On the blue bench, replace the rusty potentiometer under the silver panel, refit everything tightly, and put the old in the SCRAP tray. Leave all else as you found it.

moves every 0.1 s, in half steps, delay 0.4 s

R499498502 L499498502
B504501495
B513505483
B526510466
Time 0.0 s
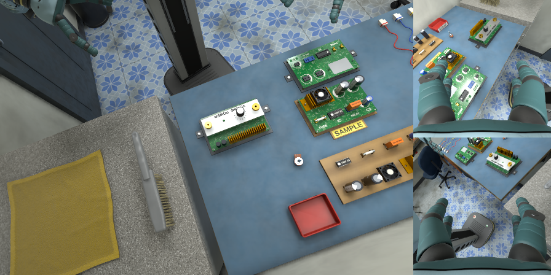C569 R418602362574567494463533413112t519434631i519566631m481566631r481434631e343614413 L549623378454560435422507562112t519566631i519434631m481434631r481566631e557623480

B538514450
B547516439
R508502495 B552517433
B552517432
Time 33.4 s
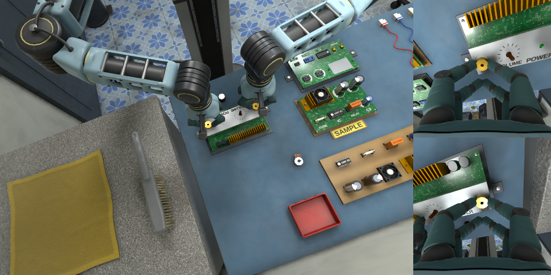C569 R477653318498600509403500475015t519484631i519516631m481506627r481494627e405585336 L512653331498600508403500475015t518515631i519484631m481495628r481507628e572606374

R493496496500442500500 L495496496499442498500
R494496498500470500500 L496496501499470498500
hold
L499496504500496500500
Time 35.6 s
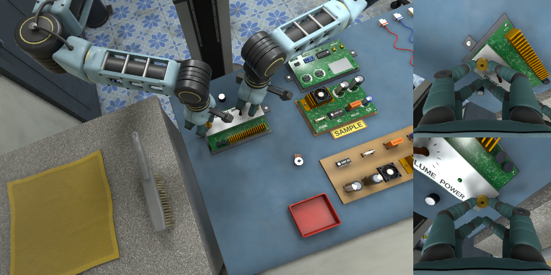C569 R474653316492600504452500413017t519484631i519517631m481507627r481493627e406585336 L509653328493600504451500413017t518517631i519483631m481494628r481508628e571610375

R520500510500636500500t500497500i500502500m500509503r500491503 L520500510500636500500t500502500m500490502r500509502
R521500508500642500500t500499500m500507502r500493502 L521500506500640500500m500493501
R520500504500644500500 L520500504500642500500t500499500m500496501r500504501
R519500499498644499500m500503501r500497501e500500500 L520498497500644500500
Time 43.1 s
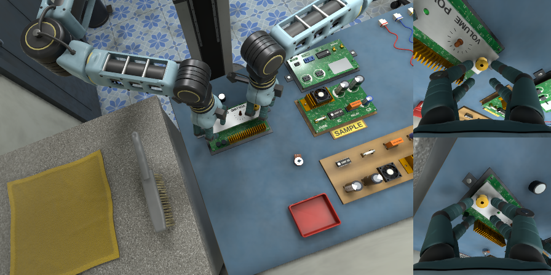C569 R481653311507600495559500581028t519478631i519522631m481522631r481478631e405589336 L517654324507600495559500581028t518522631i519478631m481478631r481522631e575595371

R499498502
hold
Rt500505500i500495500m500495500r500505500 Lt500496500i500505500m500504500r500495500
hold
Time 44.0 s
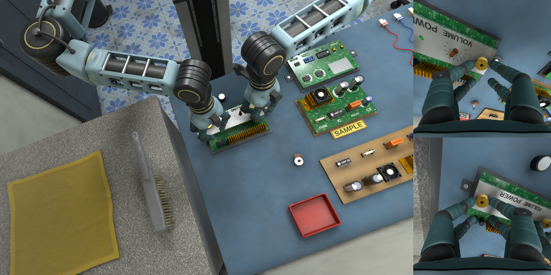C569 R481653310506600494574500567020t519482631i519518631m481518631r481483631e405588336 L516653323505600494574500567021t518519631i519481631m481482631r481518631e575595371

R505498512500426500500i500485494 L505498510500426500500t500491496i500517493m500513494r500487494
R506498516500396500500t500511497i500484494m500492497 L506498516500396500500m500512495
R504496520500374500500 L504498520500376500500t500490496i500517493m500509496r500491496
R502496521500366500500 L501496523500366500500i500516494m500506498
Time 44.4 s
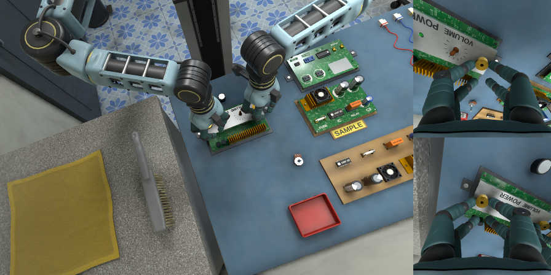C569 R481653311506600494569500572017t519483630i519517631m481511629r481490629e405588336 L516653323506600494570500572019t518517631i519482631m481485630r481514631e575595371

R498496522500364500500t500510496 L498496522500364500500e494526505
R494498521501364498500 L494496521500362500500e494526505
R490498520501362498500 L490496520500362500500
R486496519500362500500 L486496519500362500500
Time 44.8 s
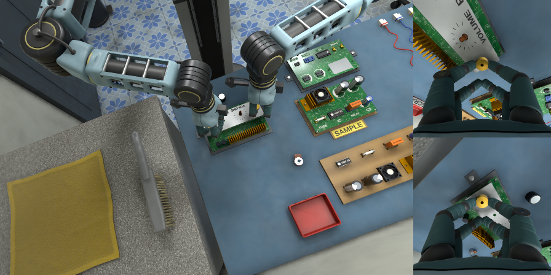C569 R482653314508600500504500600016t519484631i519517631m481506627r481494627e405588336 L518654326509600499505500600016t518516630i519483630m481493627r481506627e575597372

R483496516500362500500 L483496514500362500500
R482496511500362500500 L482496511500362500500
R479496506500362500500 L479496506500362500500
R478496504498362499500e502490499 L478496504500362500500
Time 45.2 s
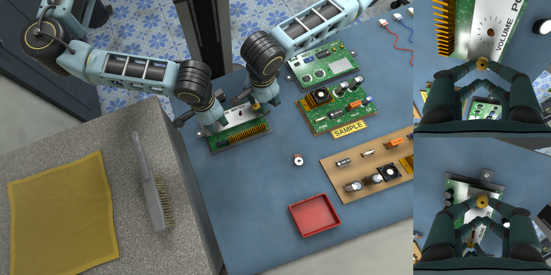C569 R481653317506600506429500571016t519484631i519517631m481506627r481494627e405588336 L516653330506600506429500571016t518516630i519484631m481494627r481506627e574601372

R480496498500362500500e502486499 L480496498501362498500
R481496494500364500500 L481496494501364498500
R483496493500374500500 L483496493498374499500
R486496492500388500500 L488496492498388499500
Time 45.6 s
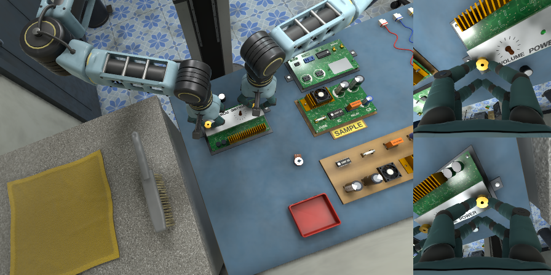C569 R478653319499600509400500495016t519484631i519516631m481506627r481494627e405588336 L513653331500600509400500496016t518516630i519484631m481494627r481506627e573605373

R490496493500416500500 L492496493498416499500
R493496494498442499500 L495496494500442500500
R497496497498470499500 L498496499500470500500
L500496500500486500500
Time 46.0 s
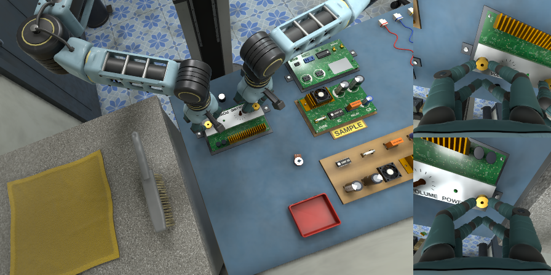C569 R475653317494600506432500427016t519484631i519516631m481506627r481494627e406586336 L509653329494600506431501427016t518516630i519484631m481494627r481506627e572608374

R499496502500496500500
hold
hold
R501496502500504500500t500508497i500488495m500496498r500504498 L501496504498504499500t500492498i500512496m500504498r500496498
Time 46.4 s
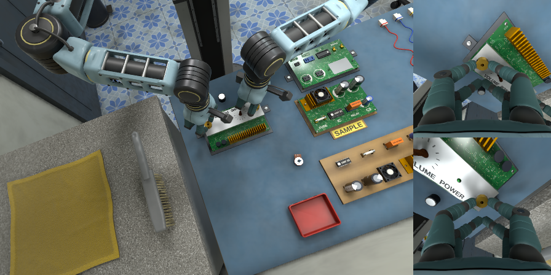C569 R474653316492600504453500412016t519484631i519516631m481506627r481494627e406586336 L509653328492600505452501412016t518516630i519484631m481494627r481506627e571609374

R501496504500512500500t500503499i500496498m500499499r500501499 L501496504498512499500t500497499i500504498m500501499r500498499
R502496507498536499500t500499500i500501500m500501500r500499500 L504496507498536499500t500501500i500499500m500499500r500501500
R505496510498564499500t500497500i500503500m500503500r500497500 L507496511500564500500t500503500i500497500m500497500r500503500
R511498512498598499500t500495500i500505500m500505500r500495500 L511498514500598500500t500505500i500496500m500496500r500505500
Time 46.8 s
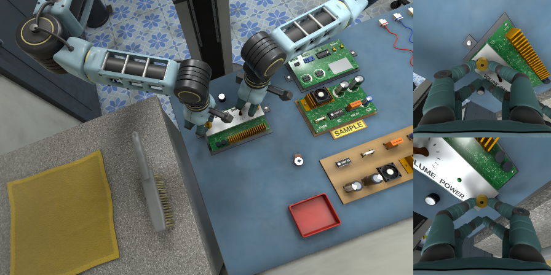C569 R474653316492600504453500412016t519484631i519516631m481506627r481494627e406586336 L509653328492600505453501412016t518516630i519484631m481494627r481506627e571609374

R515500513501622498500t500494500i500505500m500510502r500490502 L515500513501622498500
R518500510501636498500t500497500m500511503r500489503 L518500510500636500500t500501500m500493502r500507502e502486494
R519500508500642500500m500509503r500490503 L521500506500642500500i500498500m500491502r500509502
R520500504500644500500t500501500m500506502e500500500 L520500504500644500500t500500501m500491503r500509503
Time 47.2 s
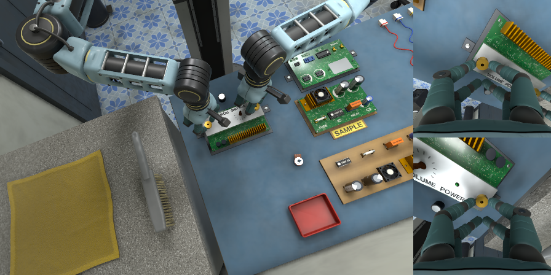C569 R475652317494600506426499432022t519481631i519519631m481509627r481491627e406586336 L510653330494600507426500433022t518520631i519481631m481491628r481509627e572607374

R521500500500644500500r500496501 L519498499500644500500t500501500m500493502r500507502
R521498494500644500500 L518498495500644500500
R517498491500644500500m500502500 L518498489500642500500r500503501
R512500487500644500500 L515500486500642500500
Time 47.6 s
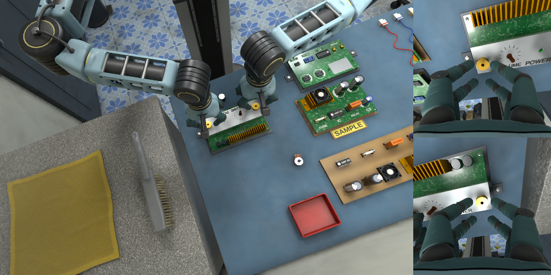C569 R478653318501600508400500509029t519477631i519522631m481520631r481480630e405587336 L514653331501600509400501510026t518521631i519478631m481483630r481517629e573604373

R509500484500644500500m500501500 L511500484500642500500m500499500
R505500483500642500500 L505498483500644500500
R501498482500642500500 L501500482500644500500
R497498482500642500500 L497498480500642500500
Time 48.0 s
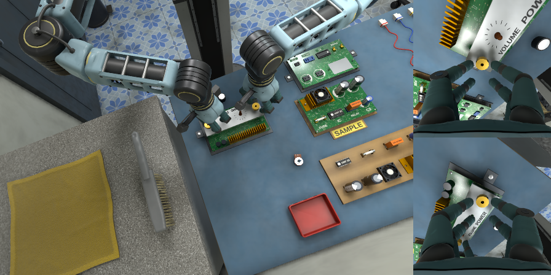C569 R481653317506600506434500575028t519478631i519522631m481522631r481479631e405587336 L516653329507600505434501575028t518522631i519478631m481479631r481521631e574601372

R493500481500636500500 L493500483500636500500
R491500487500612500500 L491498487500612500500
R492500491500582500500e500496500 L492500491499582502500
R497498497498548499500 L497498497500548500500
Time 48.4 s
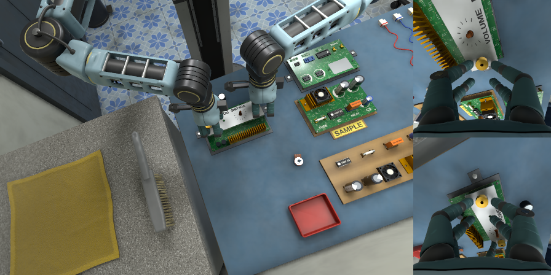C569 R482653313508600498525500597028t519478631i519522631m481522631r481478631e405588336 L517653325508600497525500597028t518522631i519478631m481478631r481522631e575597372

R498498499
L499498502
hold
hold
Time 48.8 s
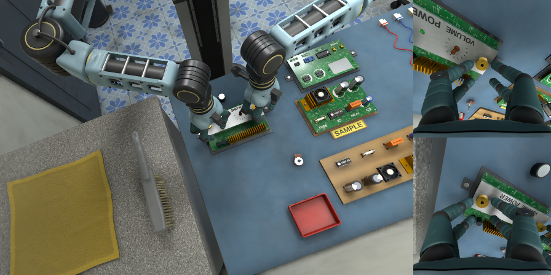C569 R481653311506600495571499571028t519478631i519522631m481522631r481478631e405589336 L516653323506600494571501571028t518522631i519478631m481478631r481522631e575595371

R499500502t500504500i500495500m500496500r500504500 L498500501t500496500i500505500m500504500r500495500
R499500502502498501500 L498500501500498500500
Rt500504500i500495500m500496500r500504500 Lm500504500r500495500
R499500504500494500500t500504500i500495500m500496500r500504500 L499500502500494500500t500496500i500505500m500504500r500495500
R501500504500480500500t500504500m500496500r500504500 L503500503500480500500m500504500
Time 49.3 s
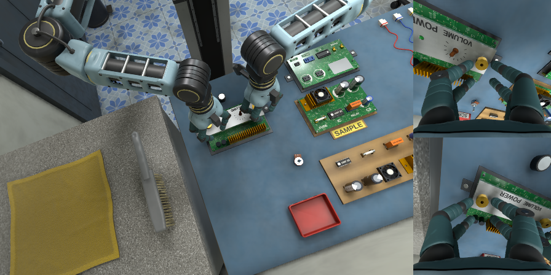C569 R481653310506600494574500567028t519478631i519522631m481522631r481478631e405588336 L516653323506600493575500566028t518522631i519478631m481478631r481522631e575595371

R502500507500460500500t500501499i500496498m500498499r500502499 L505498506500460500500t500501500i500501500m500501500r500499500
R505498512500426500500t500505498i500490496m500493497r500507497 L507498512500426500500t500497499i500506498m500505498r500494498
R507498517500396500500t500508497i500484494m500487495r500513495 L507498517500396500500t500493497i500513495m500510496r500489495
R506498521500376500500t500509497i500484494m500487495r500513495 L504498520500374500500t500490496i500516493m500514494r500486493
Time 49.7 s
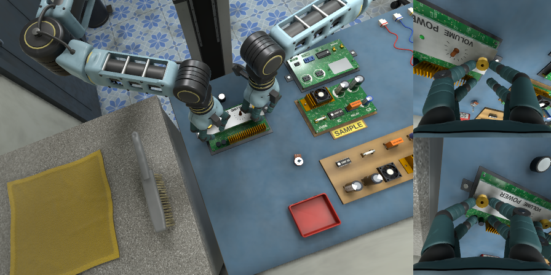C569 R481653311506600494571500570018t519483631i519517631m481517631r481484631e405588336 L516653323506600494572500570018t518517631i519483631m481484631r481515631e575595371

R502496521500366500500t500510496i500483493m500490496r500510496 L502498521500366500500r500489495
R498496522498362499500i500484494m500494498 L498498522500364500500t500490497i500516493m500507497
R494496521500362500500r500505498 L494498521500362500500e494526505
R490496520500362500500t500510497 L490496520500362500500
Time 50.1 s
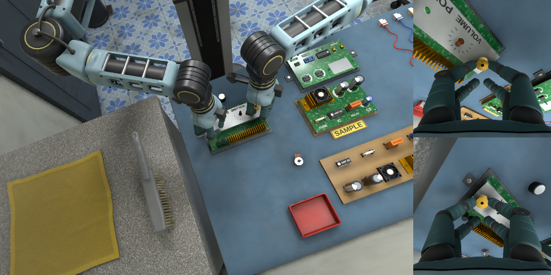C569 R482653313508600499525499597015t519484630i519516631m481507627r481494627e405588336 L517653325508600498525500597016t518516630i519484631m481492628r481506627e575596371

R486496519500362500500 L486496519500362500500
R483496516500362500500 L483496516500362500500
R480496511500362500500 L481498513500362500500
R479496506500364500500e502490499 L479496508501362498500
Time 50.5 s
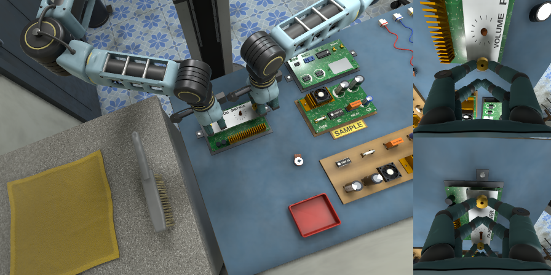C569 R482653316507600504454500589015t519484630i519516631m481506627r481494627e405588336 L517653328507600504455500589015t518516630i519485631m481493627r481505627e574599372

R478496504500364500500e502490499 L478496504501362498500
R479496500500362500500e502490499 L480496498500362500500
R480496496500364500500e502490499 L480496496498364499500
R483496493500374500500 L483496493498374499500
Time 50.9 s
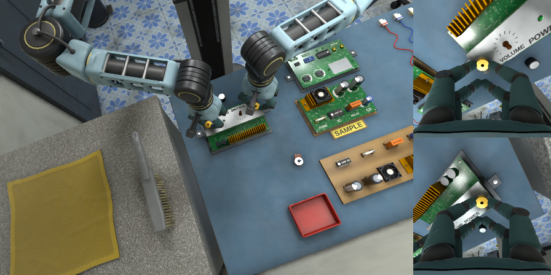C569 R479653318502600508403500526015t519484631i519516631m481506627r481494627e405588336 L514653331502600508403500526015t518516630i519485631m481493627r481505627e573603373

R486496492500388500500 L486496492500388500500
R490496493500416500500 L490496493500416500500
R493496496498442499500 L493496496500442500500
R496496499498470499500
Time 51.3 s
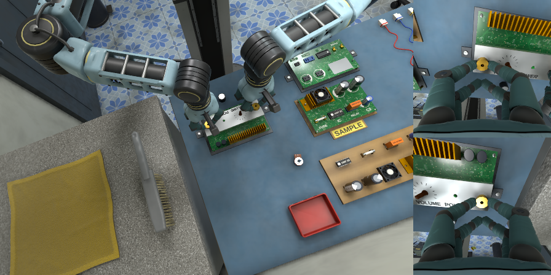C569 R475653318495600507420500440015t519484631i519516631m481506627r481494627e405586336 L510653330495600507421500439015t518516630i519485631m481493627r481505627e572608374

L498496499498488499500
R498496501500496500500
L499496502
hold
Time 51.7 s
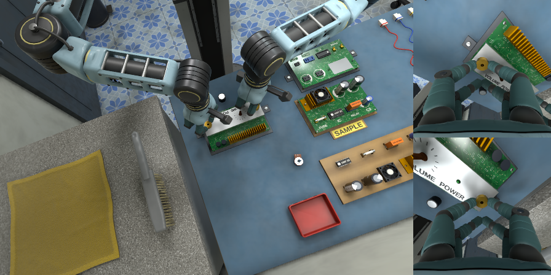C569 R474653316493600504450500413015t519484631i519515631m481506627r481494627e405585336 L509653329492600505450500413015t518516630i519484631m481493627r481505627e571609374

hold
R499496504501504498500t500508497i500488495m500496498r500504498 L499496502501504498500t500493497i500513495m500505498r500495498
R501496504501512498500t500503499i500496498m500499499r500501499 L501496504501512498500t500498499i500504498m500502499r500498499
R502496507498536499500t500499500i500501500m500501500r500499500 L502496507500536500500t500501500i500499500m500499500r500501500
R505496510498564499500t500497500i500503500m500503500r500497500 L505496510500564500500t500503500i500497500m500497500r500503500
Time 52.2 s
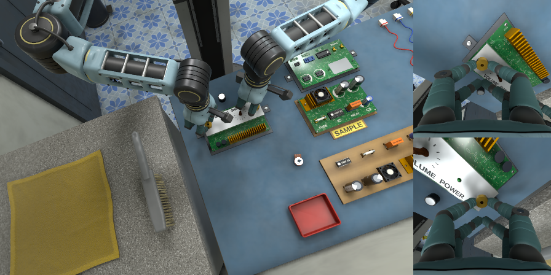C569 R474653316492600504453500412015t519484631i519515631m481506627r481494627e405585336 L509653328492600504453500412015t518516630i519484631m481493627r481505627e571609374

R511498514498598499500t500495500i500505500m500505501r500495501 L511498512500596500500t500505500i500495500m500495500r500505500
R515500513500622500500t500494500i500506500m500510502r500490502 L515500513500620500500
R518502510500636500500t500497500i500504500m500511503r500489503 L518502510500636500500t500502500m500494501r500508501
R519500506500642500500i500502500m500510502r500491502 L521500508500642500500m500492503r500509503
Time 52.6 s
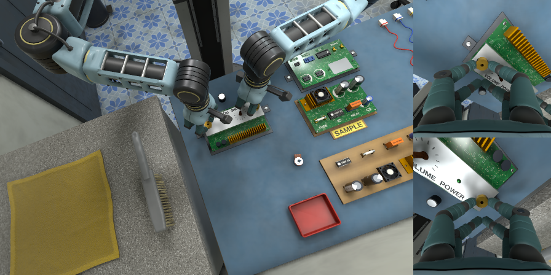C569 R474653317493600505442500418018t519483631i519517631m481507628r481493628e405585336 L509653329493600505442500419018t518517630i519483631m481492628r481506627e572608374

R520500504500644500500r500494502e504502499 L522500504500644500500t500501501m500492503r500509503
R519498499500644500500m500504501r500496501 L521498500500644500500m500494502r500507502
R518500495500644500500 L519498493500644500500m500496501r500505501
R516500490500642500500 L516500490500644500500r500503501
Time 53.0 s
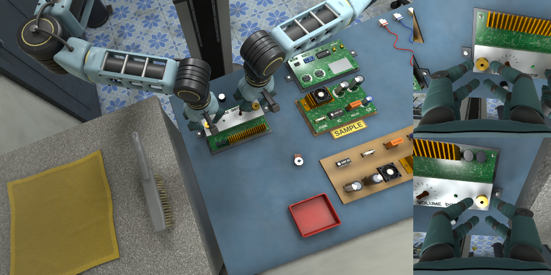C569 R477653318498600508403500477029t519477631i519522631m481517630r481483630e405587336 L512653330498600508403500477026t518521630i519478631m481486628r481513628e573605373

R513500485500642500500 L513498485500642500500t501500500
R511498484500644500500 L509500484500642500500
R507498483500644500500 L506498481500644500500m500499500
R501500482498644499500 L501498482500644500500
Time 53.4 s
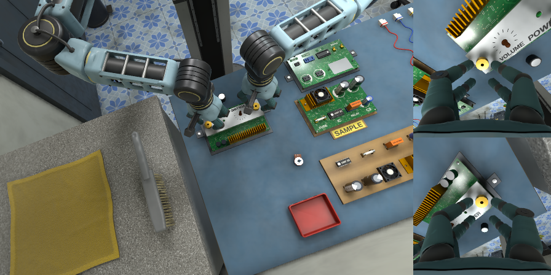C569 R480653318504600507420500560029t519478631i519522631m481521631r481479631e405587336 L516653330505600507420500560028t518522631i519478631m481480631r481521630e574600372

R497500482498642499500 L497500482500642500500
R493500483500636500500e502494499 L494500484500636500500
R491498487500612500500e500496500 L493500488500612500500
R492498491500582500500e502498499 L494498492500582500500e500500500
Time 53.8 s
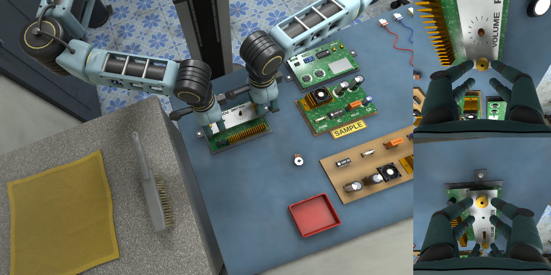C569 R482653314508600501493499600029t519478631i519522631m481522631r481478631e405588336 L517653326509600500493500600028t519522631i519478631m481479631r481522631e574597371

R495498496500548500500 L495498496500548500500
hold
hold
hold
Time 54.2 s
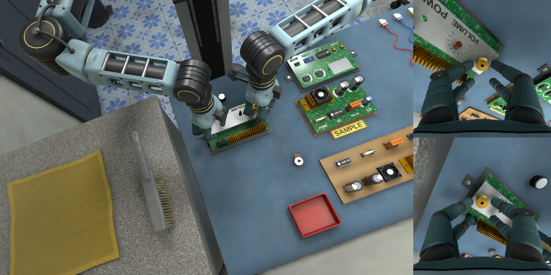C569 R481653311506600495564500577029t519478631i519522631m481522631r481478631e405588336 L516653323507600495564500577028t519522631i519478631m481478631r481522631e575595371

hold
R501500502498498499500t500505500i500494500m500495500r500505500 Lt500494499i500505500m500504500r500495500
L501500502500498500500
R501500502498498499500t500505500m500495500 Lt500495500i500505500m500504500r500495500
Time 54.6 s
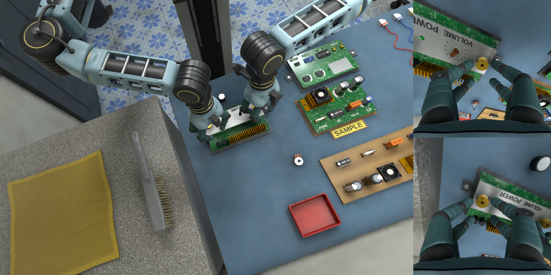C569 R481653310505600494575500566029t519478631i519522631m481522631r481478631e405588336 L516653323506600494575500566028t519522631i519478631m481478631r481522631e575595371

R501500502500494500500t500505500i500495500m500495500r500505500 L501498502500494500500t500496500i500505500m500504500r500495500
R501500504500480500500t500503499i500494498m500495499r500505499 L501498504500480500500t500501500i500501500m500504500
R504500507500460500500t500507497i500488495m500490496r500510496 L505498506500460500500t500498499i500503499m500501500r500498499
R505500512500426500500t500510496i500483493m500487494r500513494 L505500510500426500500t500494498i500509497m500506498r500493497
R506498516500396500500 L507498517500396500500t500490496i500515494m500512495r500488494
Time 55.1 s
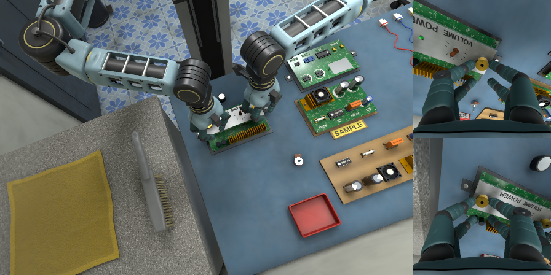C569 R481653310506600494574500567020t519482631i519518632m481517631r481483631e405588336 L516653323506600494574500567019t519517631i519482631m481482631r481517631e575595371

R504498520500376500500t499511497i500483494m500492497r500508497 L504498520500374500500t500489496i500516493m500513494r500487494
R502498521500366500500i500483493 L502498521500366500500t500489496i500516493m500510496r500490496
R498496522498364499500t500510496 L498496522500364500500r500494498
R496496522501362498500 L494496521500362500500i500516494
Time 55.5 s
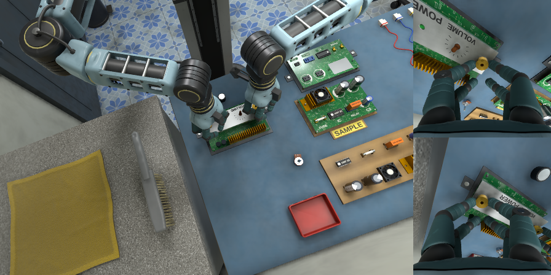C569 R482653311507600495558500582016t519484630i519516631m481508628r481491628e405588336 L517653323507600495558500582017t519517631i519483631m481485630r481513630e575596371

R490498520501362498500 L490496520500362500500
R486496519500362500500 L486496519500362500500
R483496516500362500500e502488499 L483496514500362500500
R482496511500362500500 L482496511500362500500
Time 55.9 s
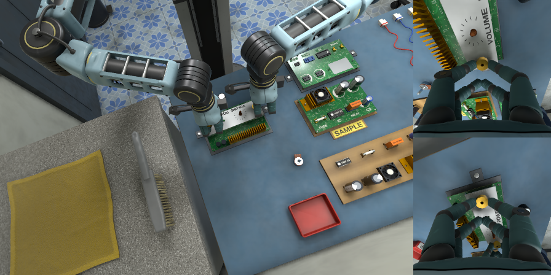C569 R482653315508600502474500597015t519484631i519516631m481506628r481494627e405588336 L517653327508600502474500597015t519516630i519484631m481493627r481505627e574599372

R479496506500362500500 L481496507501362498500
R478496504500362500500 L480496504501362498500
R480496498498362499500 L480496498500362500500e490526505
R481496494498364499500 L481496494498364499500
